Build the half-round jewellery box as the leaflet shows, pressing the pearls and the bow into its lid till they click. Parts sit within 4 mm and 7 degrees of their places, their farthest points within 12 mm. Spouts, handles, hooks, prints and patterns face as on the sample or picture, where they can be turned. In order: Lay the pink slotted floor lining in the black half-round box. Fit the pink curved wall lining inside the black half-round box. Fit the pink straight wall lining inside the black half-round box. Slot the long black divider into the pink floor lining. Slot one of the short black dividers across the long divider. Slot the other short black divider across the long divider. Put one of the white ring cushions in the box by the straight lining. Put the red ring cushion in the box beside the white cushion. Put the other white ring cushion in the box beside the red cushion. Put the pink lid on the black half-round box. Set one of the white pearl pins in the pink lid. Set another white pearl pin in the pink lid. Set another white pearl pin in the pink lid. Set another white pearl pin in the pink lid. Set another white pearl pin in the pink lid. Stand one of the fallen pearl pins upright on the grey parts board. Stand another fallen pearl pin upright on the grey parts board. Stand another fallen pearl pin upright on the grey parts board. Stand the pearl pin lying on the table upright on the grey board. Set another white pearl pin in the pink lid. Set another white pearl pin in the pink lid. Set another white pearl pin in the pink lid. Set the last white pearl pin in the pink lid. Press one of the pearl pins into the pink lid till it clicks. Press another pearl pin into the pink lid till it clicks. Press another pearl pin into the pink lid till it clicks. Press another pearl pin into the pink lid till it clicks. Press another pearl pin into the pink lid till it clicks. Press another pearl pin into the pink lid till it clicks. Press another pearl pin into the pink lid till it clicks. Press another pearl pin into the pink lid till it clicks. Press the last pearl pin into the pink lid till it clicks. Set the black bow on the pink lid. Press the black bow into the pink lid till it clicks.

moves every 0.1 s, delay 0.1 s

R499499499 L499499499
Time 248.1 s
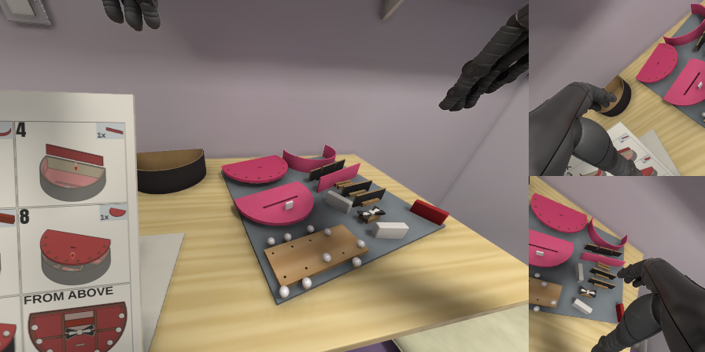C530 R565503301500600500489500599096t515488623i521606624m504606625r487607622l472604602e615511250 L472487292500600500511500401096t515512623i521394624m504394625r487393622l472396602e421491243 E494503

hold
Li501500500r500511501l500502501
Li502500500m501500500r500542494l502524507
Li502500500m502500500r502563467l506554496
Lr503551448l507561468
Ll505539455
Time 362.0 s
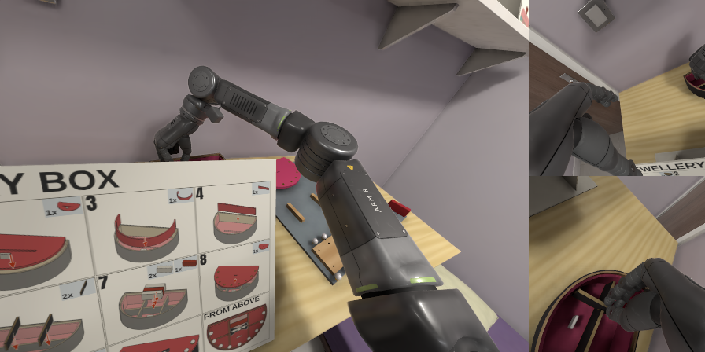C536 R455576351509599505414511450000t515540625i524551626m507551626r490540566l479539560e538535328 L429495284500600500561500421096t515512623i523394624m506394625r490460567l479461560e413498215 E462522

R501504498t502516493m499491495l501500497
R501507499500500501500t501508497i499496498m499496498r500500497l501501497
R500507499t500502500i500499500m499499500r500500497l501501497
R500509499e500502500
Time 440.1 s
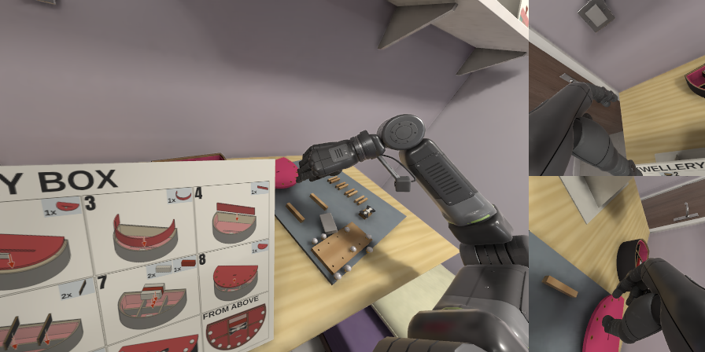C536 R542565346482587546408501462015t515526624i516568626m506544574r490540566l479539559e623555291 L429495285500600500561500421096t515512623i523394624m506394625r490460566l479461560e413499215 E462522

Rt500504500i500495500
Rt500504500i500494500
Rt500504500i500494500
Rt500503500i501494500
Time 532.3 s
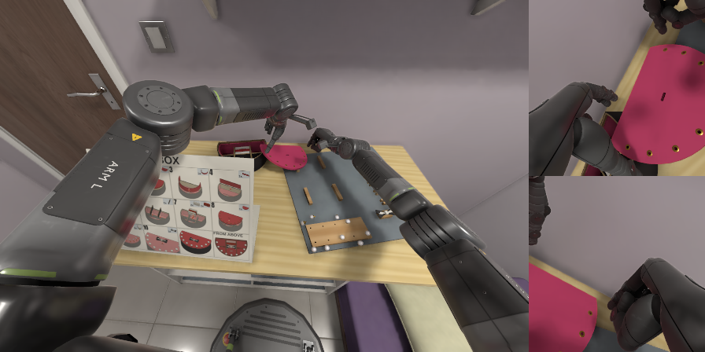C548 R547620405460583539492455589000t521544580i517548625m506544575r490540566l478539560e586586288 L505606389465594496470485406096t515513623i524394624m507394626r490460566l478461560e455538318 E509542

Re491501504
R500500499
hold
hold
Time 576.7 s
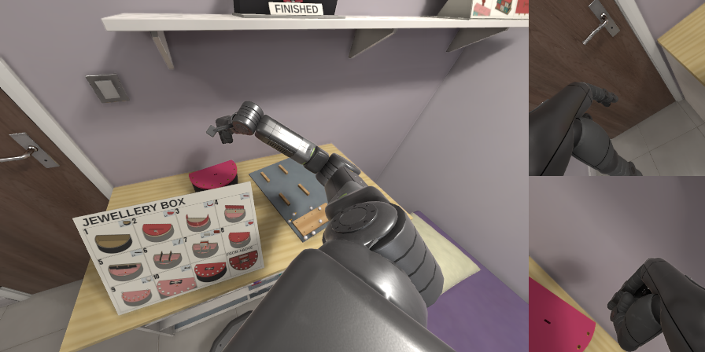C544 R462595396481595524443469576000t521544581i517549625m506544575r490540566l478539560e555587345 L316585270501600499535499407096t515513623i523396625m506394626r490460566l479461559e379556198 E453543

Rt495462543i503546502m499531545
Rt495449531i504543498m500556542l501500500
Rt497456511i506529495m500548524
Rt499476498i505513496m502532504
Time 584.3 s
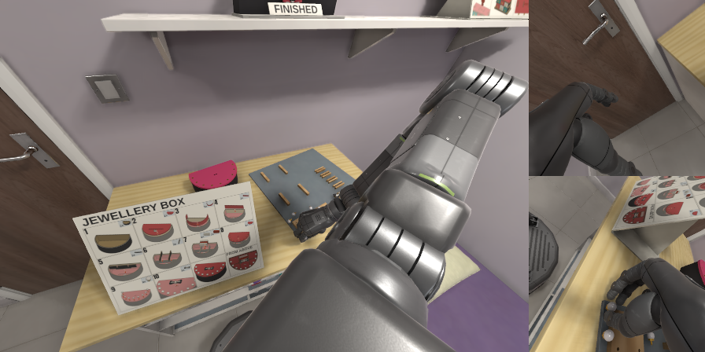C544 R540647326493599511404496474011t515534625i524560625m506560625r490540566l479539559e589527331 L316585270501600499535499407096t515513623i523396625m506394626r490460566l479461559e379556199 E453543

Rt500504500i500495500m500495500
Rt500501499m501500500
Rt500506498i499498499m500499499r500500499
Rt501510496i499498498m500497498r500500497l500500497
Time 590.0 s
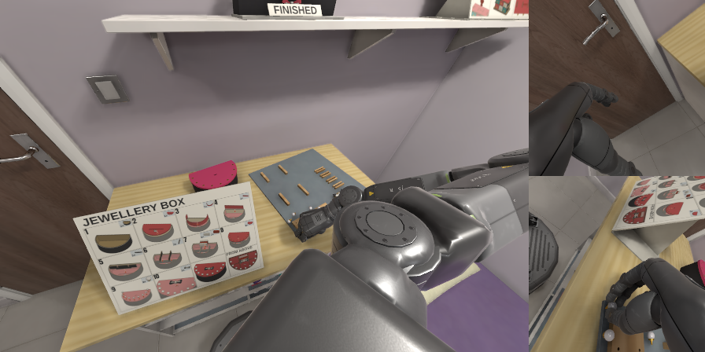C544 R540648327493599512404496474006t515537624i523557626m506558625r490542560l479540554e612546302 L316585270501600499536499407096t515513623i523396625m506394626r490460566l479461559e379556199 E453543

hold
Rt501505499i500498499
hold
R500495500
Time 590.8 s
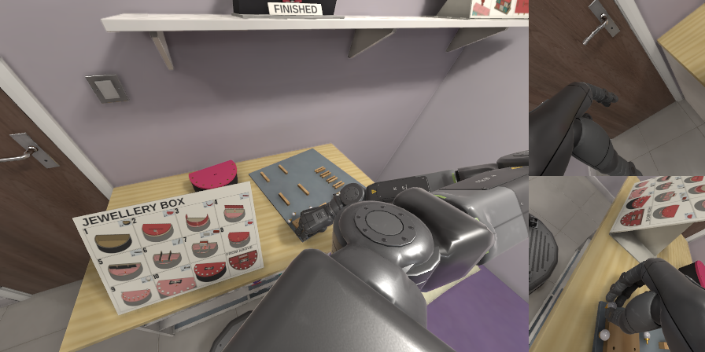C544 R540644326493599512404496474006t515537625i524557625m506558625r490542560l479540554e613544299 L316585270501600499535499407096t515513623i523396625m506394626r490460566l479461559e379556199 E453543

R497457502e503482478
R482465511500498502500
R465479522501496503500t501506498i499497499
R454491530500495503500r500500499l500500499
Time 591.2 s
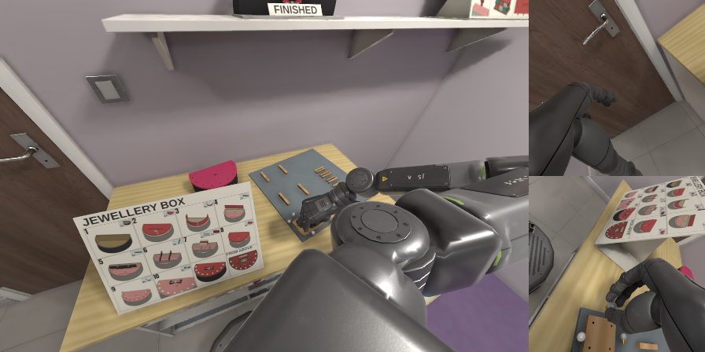C544 R538629328492599512404496473006t515537625i524557625m506558625r490542560l479540554e613538294 L316585270501600499535499407096t515513623i523396625m506394626r490460566l479461559e379556200 E453543

R451496532500495503500e481517553
R449497532500496504500t500505499e478521551
R450496531501496504500e475521547
R451495531501495504500t500506498e470520546
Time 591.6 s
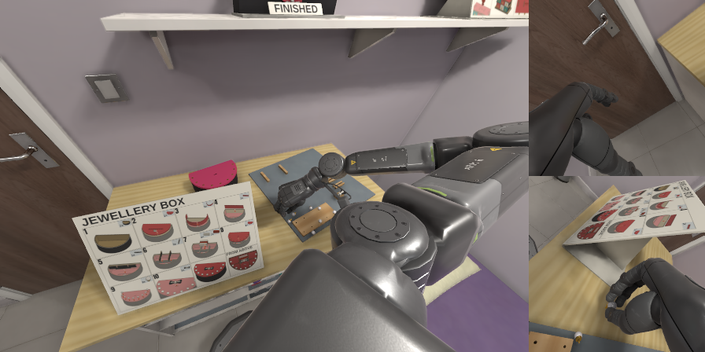C544 R518626340487599511406491466006t515537625i524557625m506558625r490542559l478540553e606543314 L316585270501600499535499407096t515513623i523396625m506394626r490460566l479461559e379556199 E453543

R452496530501495503500t501507498e469519542
R452496531501495503500t501506498
R452497531501495504500
R452497530500495504500t500505499
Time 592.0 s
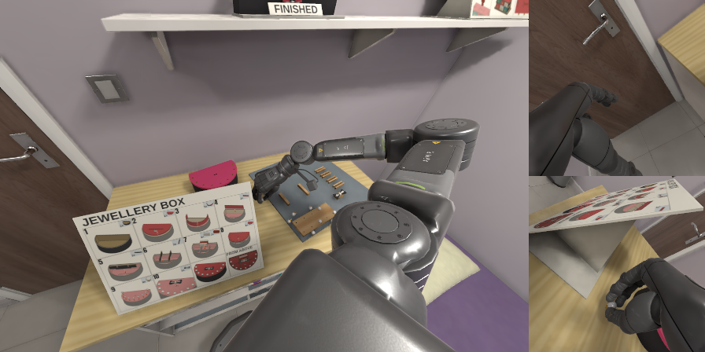C544 R498625353482598510409488460005t515537625i524557625m506558625r490542559l478540553e593552332 L316585270501600499536499407096t515513623i523396625m506394626r490460566l479461559e379556199 E453543

R451496530500496504500
R451496531501496503500i500498499
R452496530501495503500
R454496529501495503500i500497499e452509522
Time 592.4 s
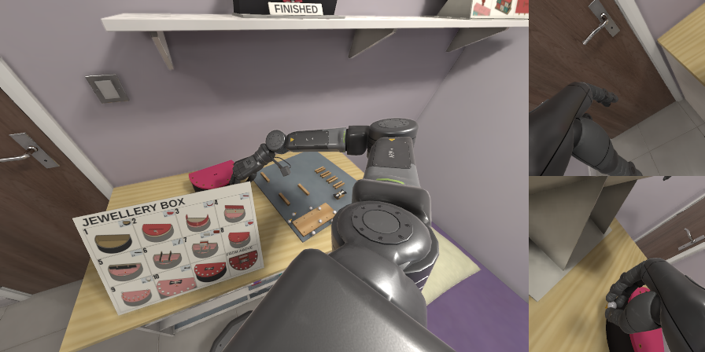C544 R478624365476597509413483454006t515537625i524557625m506558625r490542559l478540553e576558345 L316585270501600499536499407096t515513623i523396625m506394626r490460566l479461559e379556199 E453543

R457497527500496503500t501506498i499497499e452509518
R466503522501497503500t501507498i499496499m499496499
R476511514500498502500r499500499l500501499
R489514507501499501500r499501499
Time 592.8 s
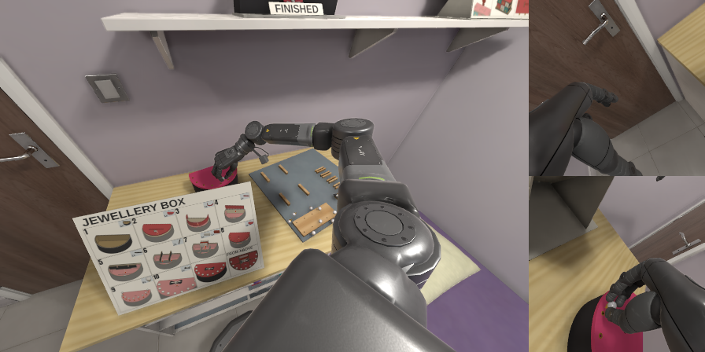C544 R459625377472596507417479448005t515538625i524557625m506558625r490542559l478540553e554564352 L316585270501600499536499407096t515513623i523396625m506394626r490460566l479461559e379556198 E453543

R497511502
R501506500
R501502499t500506498i499497499m500497499
R500500500t500505498m501498499
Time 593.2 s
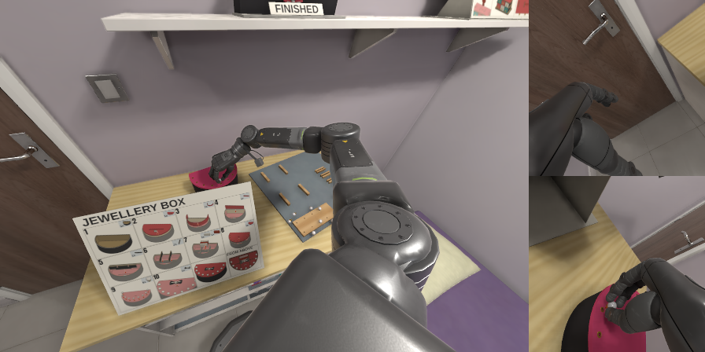C544 R457629378471596507418479447005t515538625i524557625m505558625r490543558l478541552e552566353 L316585270501600499536499407096t515513623i523396625m506394626r490460566l479461559e379556198 E453543

Rr500499501l501499501
hold
hold
hold
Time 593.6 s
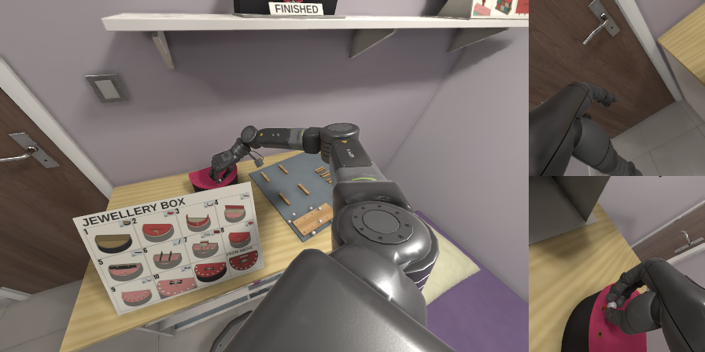C544 R457629379471596507418479447005t515537624i524557625m506558625r490542559l478541553e552566353 L316585270501600499535499407096t515513623i523396625m506394626r490460566l479461559e379556198 E453543

hold
R501498498
hold
hold
R501499499
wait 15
R501501499502500502500t501507498m499496498r500500501l500500501
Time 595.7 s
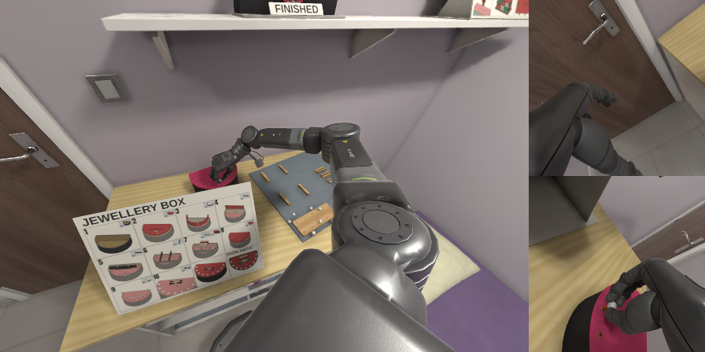C544 R457629378471596507418479447005t515537624i524557625m506558625r490541559l478540553e553566353 L316585270501600499535499407096t515513623i523396625m506394626r490460566l479461559e379556198 E453543

R502504498504500503500t501511497i499495498m499494497r500501500l501500500
R503506498504500502500t501513496i499494498m499493497r500501498l500501499
R502507498m500494497l500501498
R502508498t501514495i499493498m500493497r500501498
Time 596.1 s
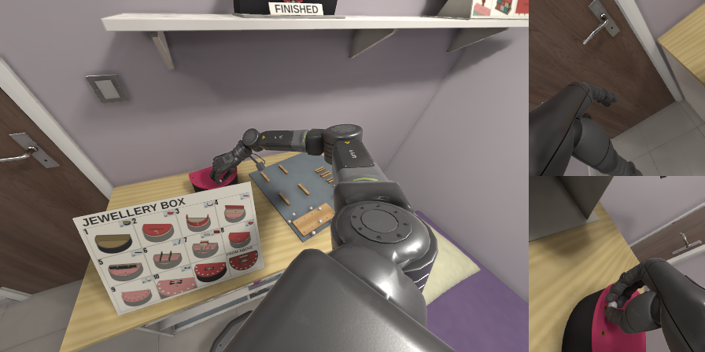C544 R457631378468594511418479447004t515538624i524557625m505557625r490542558l478541553e554567352 L316585270501600499535499407096t515513623i523396625m506394626r490460566l479461559e379556198 E453543

R502509498t502516494i498492497m500492496r500501498l500500499
Rt502517493m500491496
Rt502517494l500500499
R501504499
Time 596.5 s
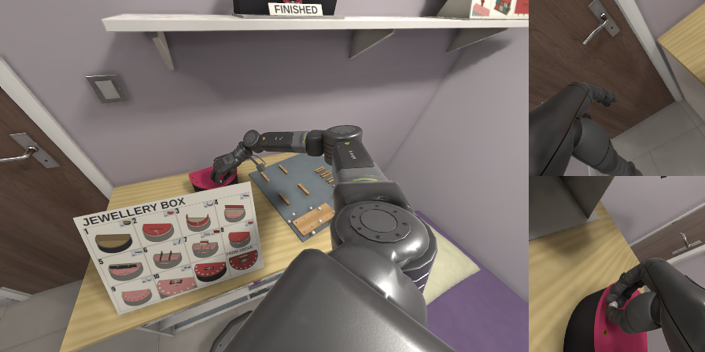C544 R457631378468594512418479447003t515539624i524556625m506558624r490543556l478541551e554567352 L316585270501600499535499407096t515513623i523396625m506394626r490460566l479461559e379556199 E453543

R501501499
hold
hold
hold
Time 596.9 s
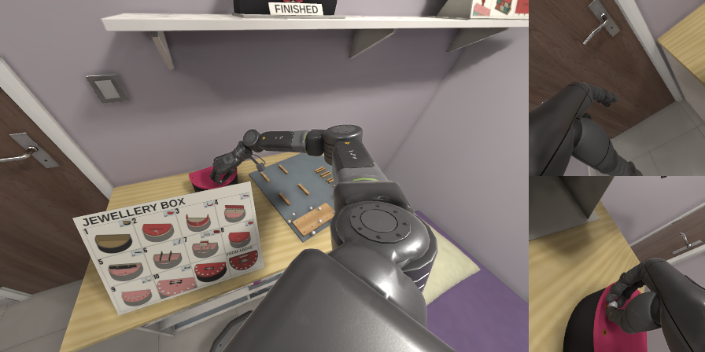C544 R457631378468594511418479447003t515539624i524556625m506558625r490543556l478541551e554567352 L316585270501600499535499407096t515513623i523396625m506394626r490460566l479461559e379556199 E453543

hold
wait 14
R500501499
R500500499
hold
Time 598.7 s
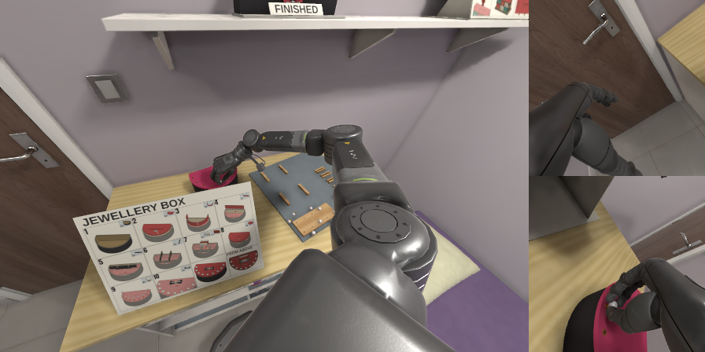C544 R457631378468594511418479447003t515539624i524556625m506558625r490543556l478541551e554567352 L316585270501600499535499407096t515513623i523396625m506394626r490460566l479461559e379556199 E453543

R500500499
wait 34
Rt501514495m500492497
Rt500507498i499496499m500496499
Rt500499500i500501500m500500499
Ri500501500m500501500
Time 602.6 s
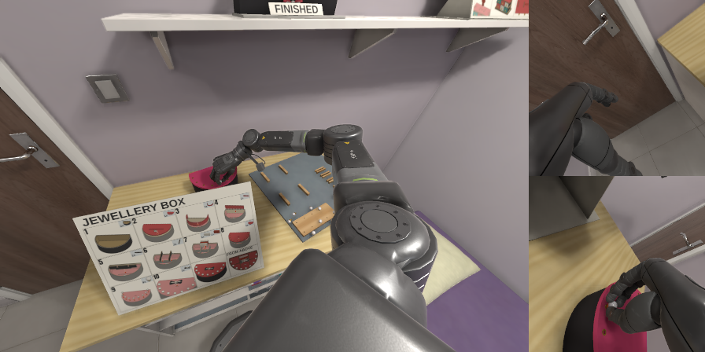C544 R457631378469594511418479447004t515539624i524556625m506558625r490543556l478541551e554567352 L316585270501600499535499407096t515513623i523396625m506394626r490460566l479461559e379556199 E453543

Rt500499500i500502500m500502500
Rt500498500i500502500m500502500
Rt500496500i500504500m500504500
Rt500493500i500505500m500505500r500498503l501499504
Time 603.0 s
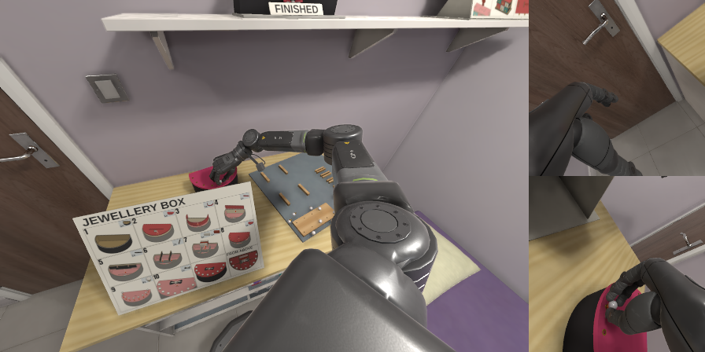C544 R457631378469594511418479447008t515537624i524559625m506560625r490543556l478541551e554567352 L316585270501600499535499407096t515513623i523396625m506394626r490460566l479461559e379556198 E453543

Rt500495500m500506501r500499503l501499503
R500498499i500501500m500502500r500498507l501498506
Rt501497500m500499500r500500504l500500503
Rm500497500r500499503l500500503
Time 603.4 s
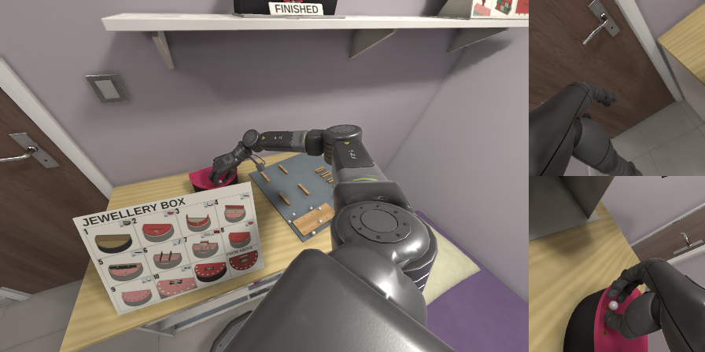C544 R457631378469594511418479447018t515532624i524563625m506566625r490542560l478540555e554567352 L316585270501600499535499407096t515513623i523396625m506394626r490460566l479461559e379556198 E453543

Rr500500502l500500502
Rr500500502l501499503
Rr500500502l501500501
R501494499r500500502l501500501
R501488499t500500501
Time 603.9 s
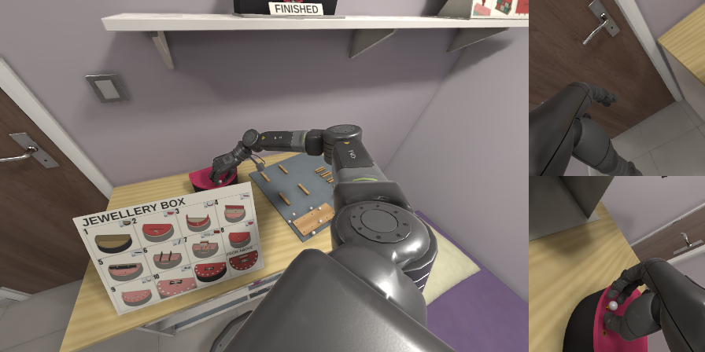C544 R457631378469594511418479447018t515530624i524563625m506563625r490541564l479539559e554567352 L316585270501600499535499407096t515513623i523396625m506394626r490460566l479461559e379556198 E453543

R506481496500501500500t500501500r500499501
R515478492500502500500
R529482485500504499500
R541489478500506499500
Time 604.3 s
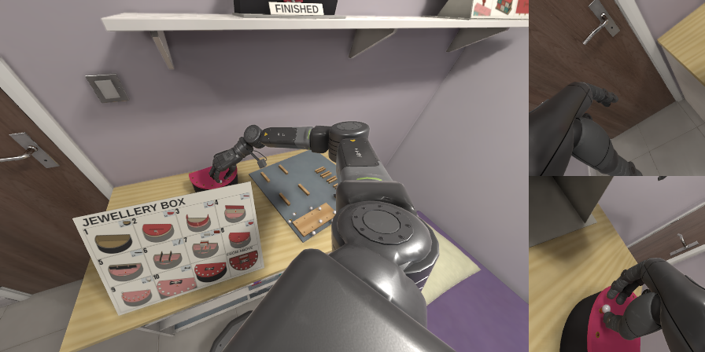C544 R461624376469594512417479448017t515531624i524563625m506563625r490540566l479539559e563562350 L317585270501600499535499407096t515513623i523396625m506394626r490460566l479461559e379556198 E453543

R548495474499508499500
R550497473499508498500
R550498472499508498500
R549498473500508498500
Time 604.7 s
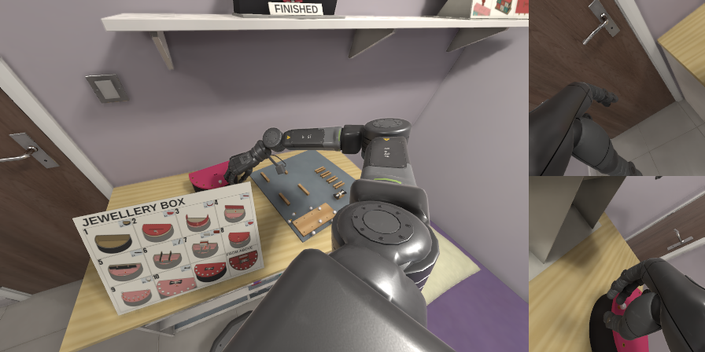C544 R477622368472595514412481456017t516531624i524563625m506563625r490540566l479539559e578558344 L316585270501600499535499407096t515513623i523396625m506394626r490460566l479461559e379556198 E453543

R549501473499508498500
R548503473499508499500
R549506473499508499500e536484460
R548507474500507498500
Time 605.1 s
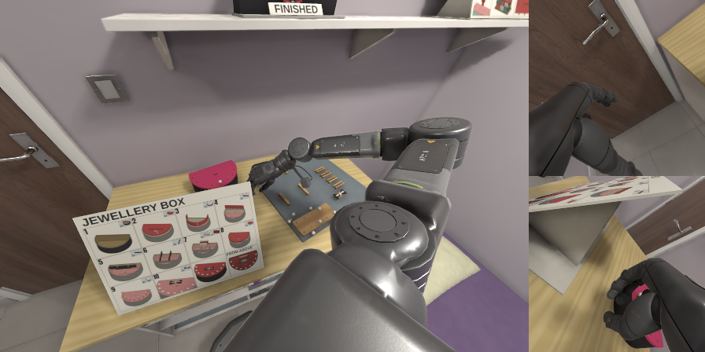C544 R498623357476596517407483467017t515531624i524563625m506563625r490540566l479539559e595550330 L316585270501600499535499407096t515513623i523396625m506394626r490460566l479461559e379556199 E453543

R548510474500507498500
R548513473499507498500
R547514474499508499500
R547515475499508498500e520497453
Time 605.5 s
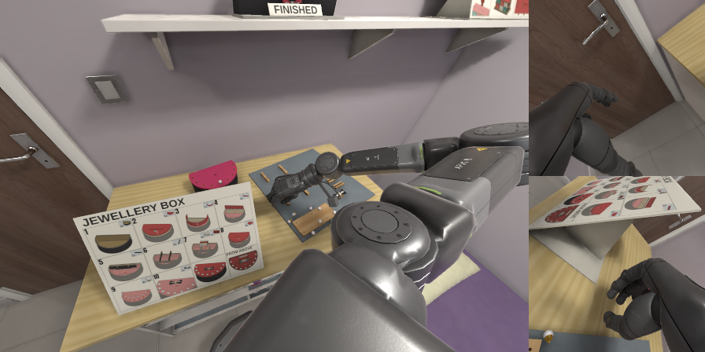C544 R518627347480596519404485477017t515531624i524563625m506563625r490540566l479539559e607544313 L316585270501600499535499407096t515513623i523396625m506394626r490460566l479461559e379556199 E453543

R547517475499507498500
R546517475499507498500
R543516477499507499500
R536515480499506499500
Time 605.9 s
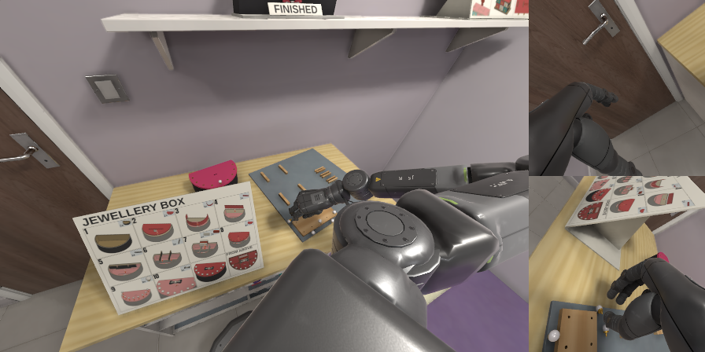C544 R537634337484597520402486488017t515531624i524563625m506563625r490540566l479539559e614544293 L316585270501600499535499407096t515513623i523396625m506394626r490460566l479461559e379556199 E453543

R525514487500504499500
R514513493500502499500
R505509498
Re501503498
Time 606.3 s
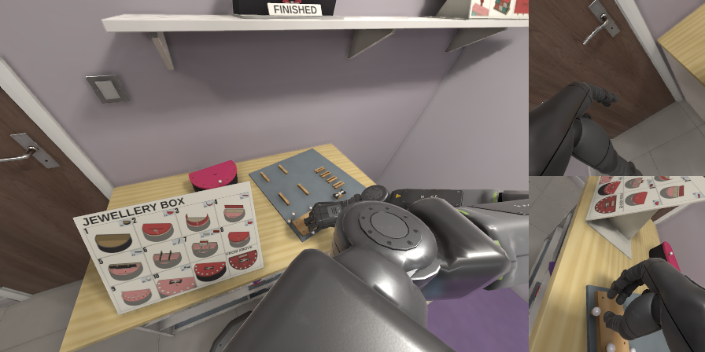C544 R548640331486597521401487494017t515531624i524563625m506563625r490540566l479539559e616546282 L316585270501600499536499407096t515513623i523396625m506394626r490460566l479461559e379556199 E453543

hold
hold
hold
hold
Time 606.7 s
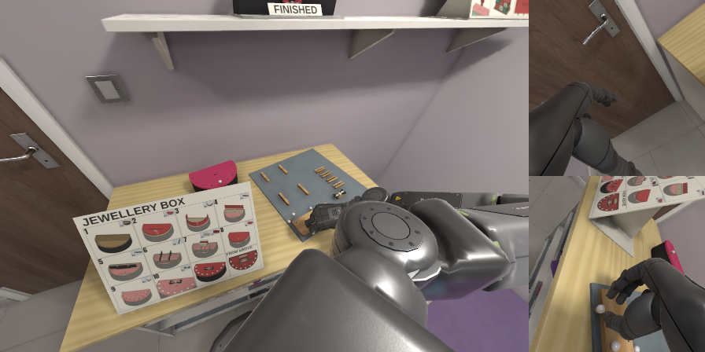C544 R549641331486597521401487494017t515531624i524563625m506563625r490540566l479539559e617547281 L316585270501600499536499407096t515513623i523396625m506394626r490460566l479461559e379556199 E453543

hold
R499500502
hold
hold
hold
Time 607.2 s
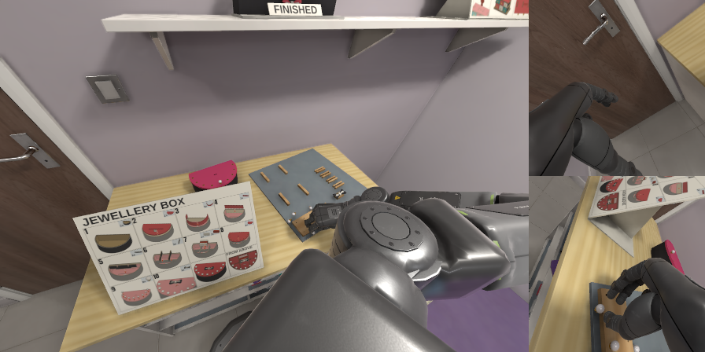C544 R549641332486597521401487494017t515531624i524563625m506563625r490540566l479539559e617547282 L316585270501600499535499407096t515513623i523396625m506394626r490460566l479461559e379556199 E453543

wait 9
R499503500
R499507499500500499500
R499511499
R499512499
R499511500
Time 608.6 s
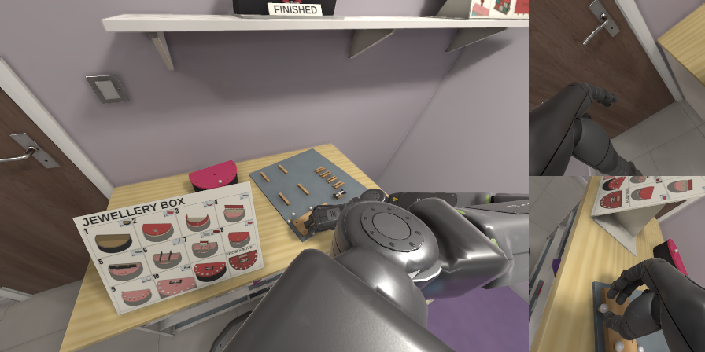C544 R548644331487597521401488494017t515531624i524563625m506563625r490540566l479539559e617548283 L316585270501600499535499407096t515513623i523396625m506394626r490460566l479461559e379556199 E453543

R499508500
R499504500
hold
hold
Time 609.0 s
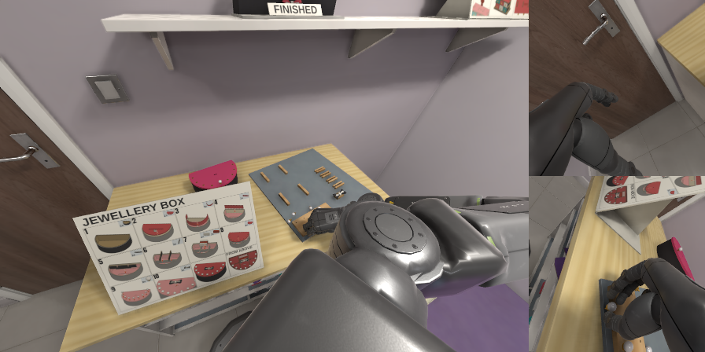C544 R548648331487597521401488494017t515531624i524563625m506563625r490540566l479539559e616551284 L316585270501600499535499407096t515513623i523396625m506394626r490460566l479461559e379556199 E453543

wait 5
Rt500504500i500496500m500496500
Ri500495500m500495500
Ri500495500m500495500
Rt499504500i500495500m500495500
Ri500495500m500495500
